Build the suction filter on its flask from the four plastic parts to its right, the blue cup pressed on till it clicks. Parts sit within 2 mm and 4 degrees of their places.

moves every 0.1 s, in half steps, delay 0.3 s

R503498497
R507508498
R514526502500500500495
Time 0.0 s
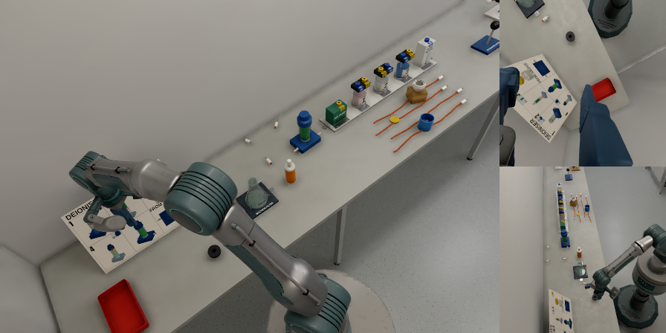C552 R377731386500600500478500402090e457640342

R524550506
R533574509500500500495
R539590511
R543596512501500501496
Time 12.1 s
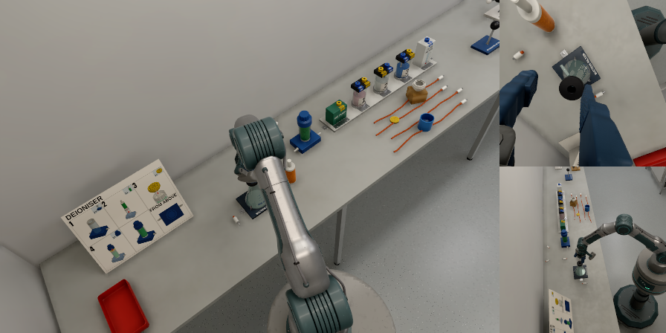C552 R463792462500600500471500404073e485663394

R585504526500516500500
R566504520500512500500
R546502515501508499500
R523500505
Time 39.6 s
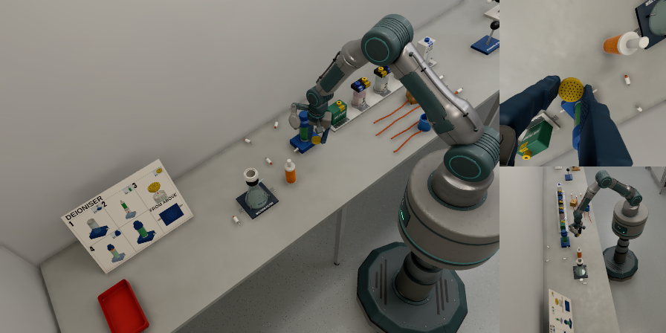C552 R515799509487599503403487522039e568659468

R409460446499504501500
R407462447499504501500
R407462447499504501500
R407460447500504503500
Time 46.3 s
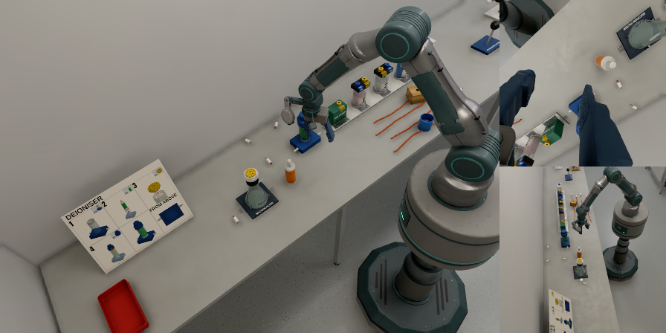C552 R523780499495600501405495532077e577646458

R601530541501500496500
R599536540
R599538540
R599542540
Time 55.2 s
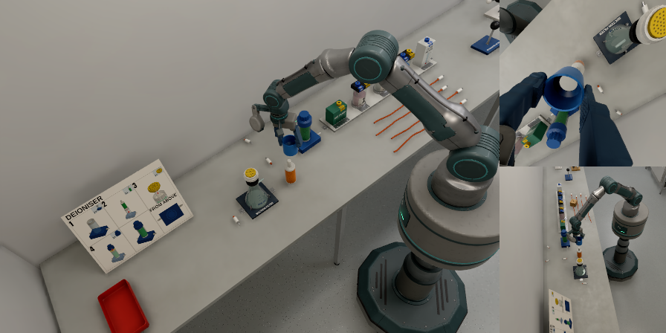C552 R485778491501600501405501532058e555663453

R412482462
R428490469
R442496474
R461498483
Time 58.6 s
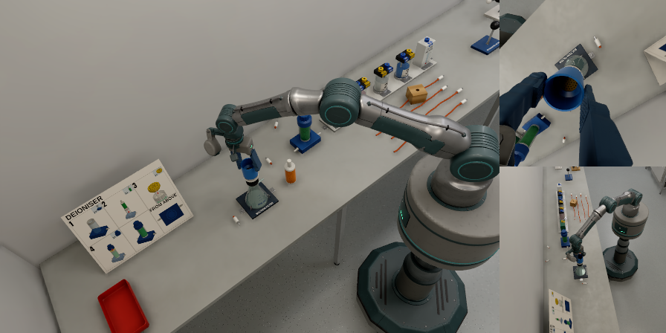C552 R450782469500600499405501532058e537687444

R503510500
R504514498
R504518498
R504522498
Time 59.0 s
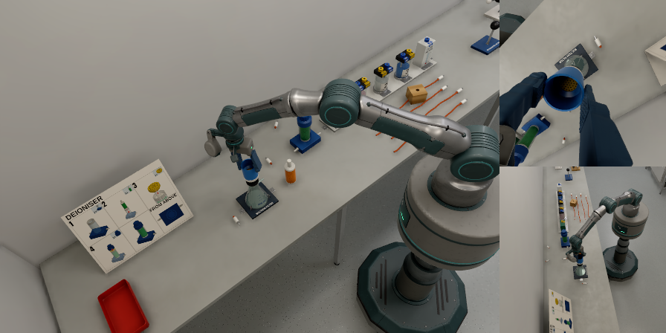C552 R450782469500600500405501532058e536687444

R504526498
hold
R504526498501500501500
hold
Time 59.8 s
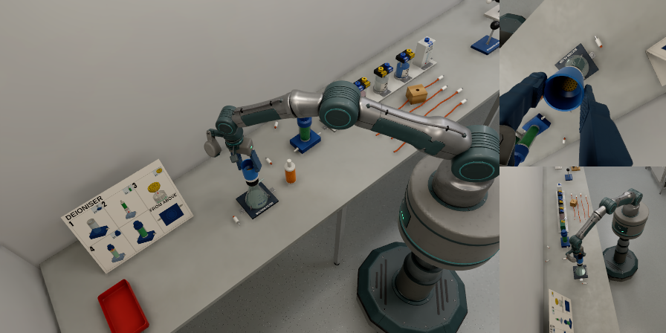C552 R450782469501600500405501532058e536689444

R504542498
R504546498
R504548498
hold
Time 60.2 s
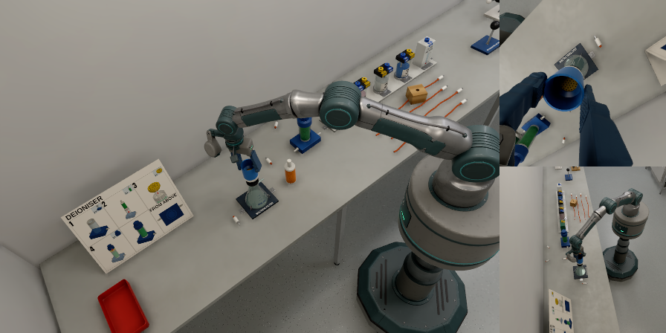C552 R450782469501600500405501532058e536690444

hold
R504536498
R504524498
R504512498
R504500498500500503514
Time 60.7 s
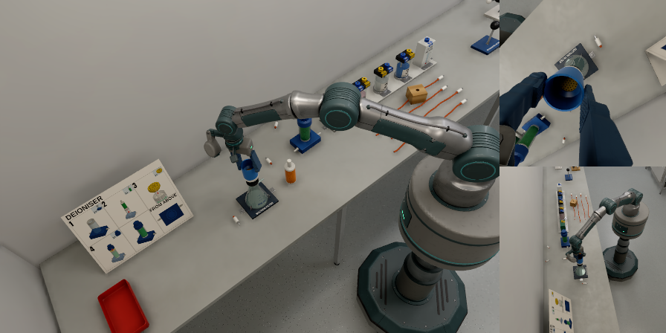C552 R450782469501600500405501532058e535690444

R504498498
hold
hold
R504490498
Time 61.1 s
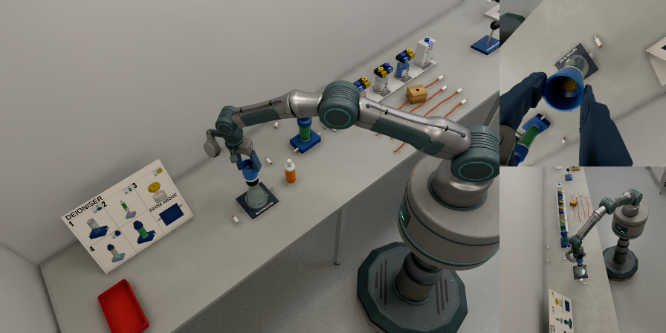C552 R449783469501600500405501532072e536688444

R500482500
R497468500500500500505
R497442500
R504420496500500500503
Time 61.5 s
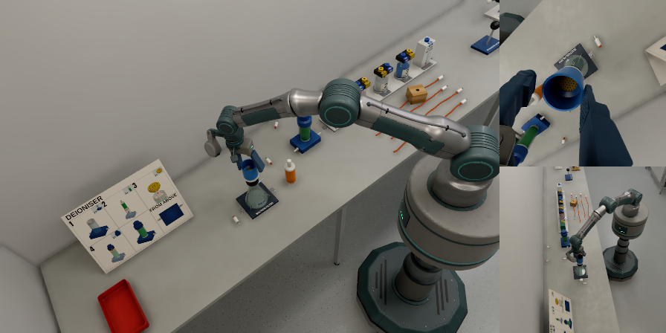C552 R450781469500600500405500532073e537687444

R519414477
R535422456
R543444442
R543464442
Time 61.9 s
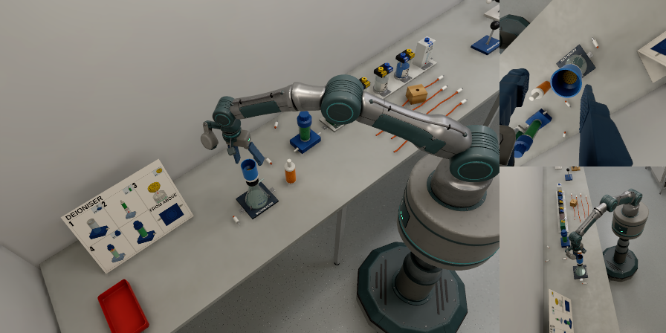C552 R450767468500600500405500532081e540680442

R534482455
R523490472
R512494487
R507496493
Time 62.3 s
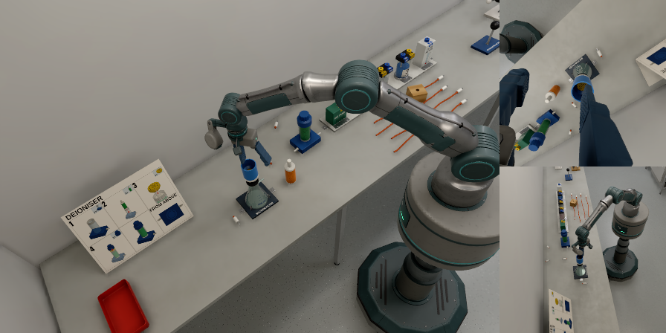C552 R458759457499600500405499532081e547666436

hold
hold
hold
hold
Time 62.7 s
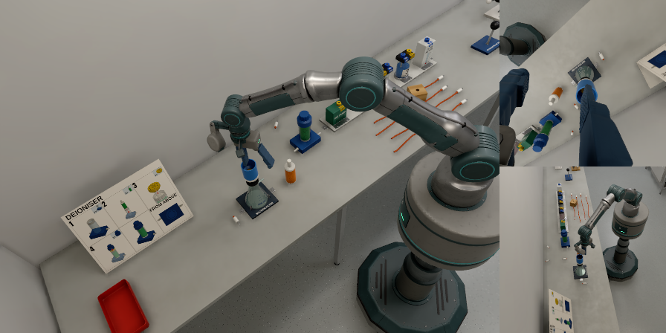C552 R459759455500600500405500532081e548664435

hold
hold
hold
hold
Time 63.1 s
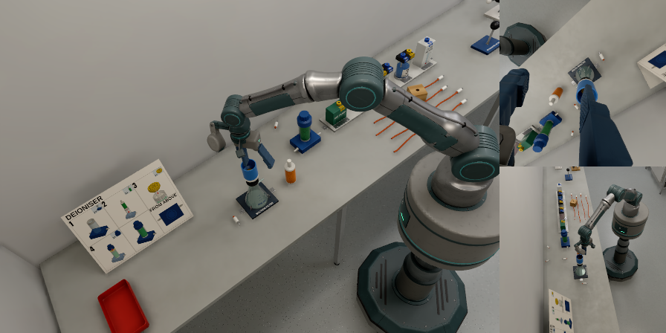C552 R459759455500600500405500532081e548664435

hold
hold
hold
hold
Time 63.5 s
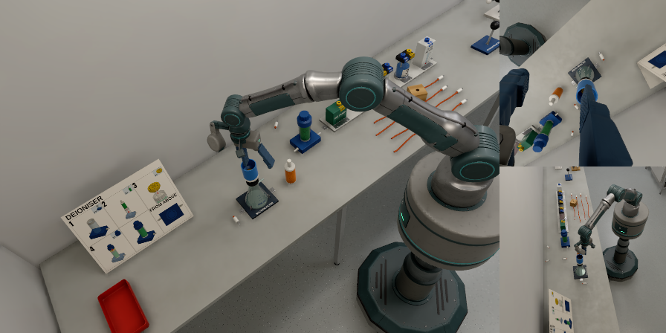C552 R459759455500600500405500532081e548664435

done
